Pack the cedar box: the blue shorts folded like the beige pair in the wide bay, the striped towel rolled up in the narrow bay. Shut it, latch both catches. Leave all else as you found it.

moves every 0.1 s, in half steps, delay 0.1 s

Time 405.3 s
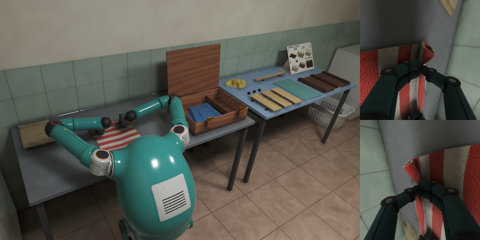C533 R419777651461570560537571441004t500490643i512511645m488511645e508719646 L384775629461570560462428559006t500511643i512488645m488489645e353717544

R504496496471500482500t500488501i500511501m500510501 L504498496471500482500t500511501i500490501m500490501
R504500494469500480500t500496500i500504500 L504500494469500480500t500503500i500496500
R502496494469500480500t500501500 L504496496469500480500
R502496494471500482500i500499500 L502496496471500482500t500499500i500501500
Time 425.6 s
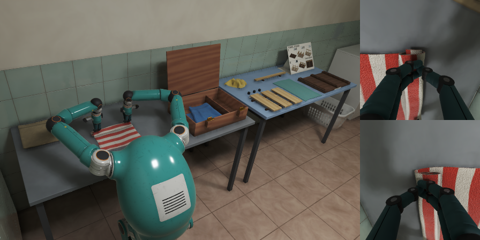C533 R427773654488597519553523418000t500498645i512503646m488503646e507715645 L382771625488597519447477582000t500502645i512496646m488496646e357712547

R496494506473500484500t500480501i500516501m500515500 L495496508473500484500i500484501m500484501
R494498506473500482500i500512501m500513501 L495498508473500482500t500514501i500488501m500487501
R494500506473500482500m500509501 L497498508473500484500i500494500
R496500506475500484500 L496500506475500484500
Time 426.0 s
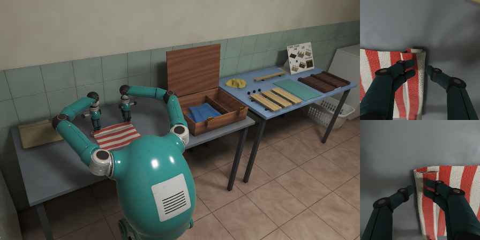C533 R426772655501600499554499416024t500478645i512520647m488518646e497717643 L381770626501600499446501584024t500521645i512480647m488480647e362715555

R496502506477500486500 L496504506477500486500
R496506506481500487500 L496506506481500489500
R496510504487500491500 L496510504487500493500
R498512502494500496500 L496512502494500496500
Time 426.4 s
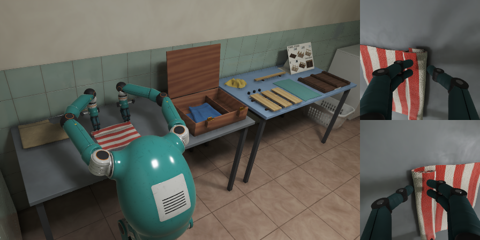C533 R425772656511598482553479418027t500477645i512521647m488522647e488720641 L381771627511598483447520582028t500523646i512478646m488478647e368719563

R500516500498500498500 L498516500496500498500
R500518502498500498500 L500518502496500498500
R498518502498500498500 L500518502
R498516500 L500516500
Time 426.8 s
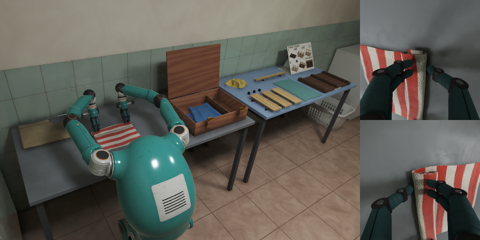C533 R425776657513597480553476419027t500477645i512521647m488522647e486723640 L381774627513597480448524582028t500523646i512478646m488478647e370721564

R500512500 L500512500
R500510500 L500510500
hold
R500504500
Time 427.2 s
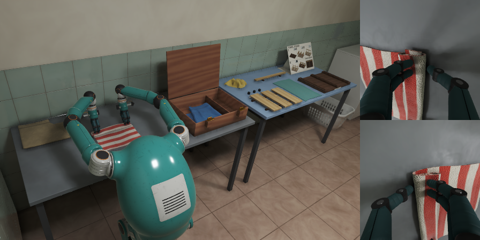C533 R425778657513597480553476419027t500477645i512522647m488522647e486724641 L381777627513597480448524582028t500523646i512478646m488478647e369722564

Ri500501500 L500502500
hold
Rt500504500i500496500m500495500 Lt500496500i500504500m500504500
R502502498i500495500 L500502498t500495500m500505500
R504502496t500504500i500495500m500494500 L502504496t500495500i500505500m500505500
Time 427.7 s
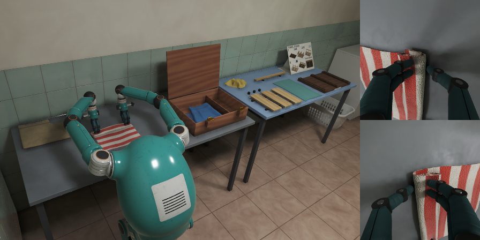C533 R425779656513597480553476419023t500480645i512520647m488520647e487724641 L381777627513597480448524582024t500521646i512480646m488480647e369722564

R504502496t500504501i500495500m500494500 L502504496498500500500t500495500i500505500m500506500
R504502496t500504500i500495500m500494500 L502502496t500495500i500505500m500506500
R504500496t500505500i500495500m500494500e508490501 L504500496502500500500t500495500i500505500
R504500496504500502500t500506500i500495500m500494500 L504500494506500504500t500494500i500505500m500506500
